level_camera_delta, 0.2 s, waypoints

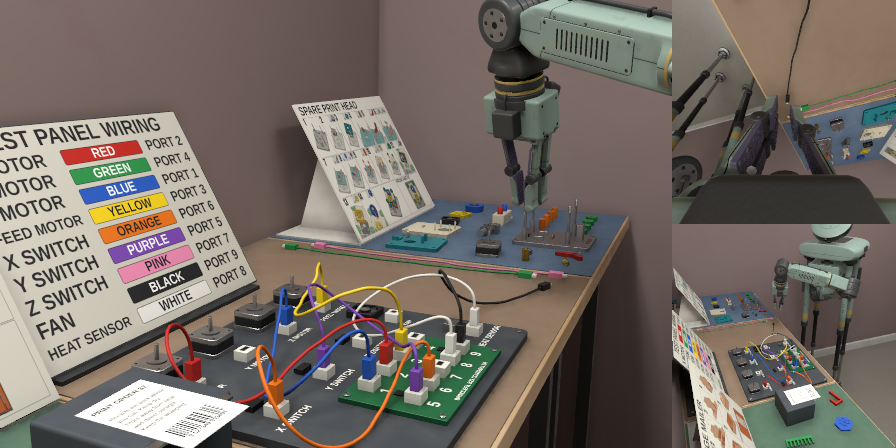R 268 182 1022, 17 95 24, -71 -5 71, 15. Base. Camera 1199, 0 22 98, 100 0 0

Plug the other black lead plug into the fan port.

R510509533504475483500
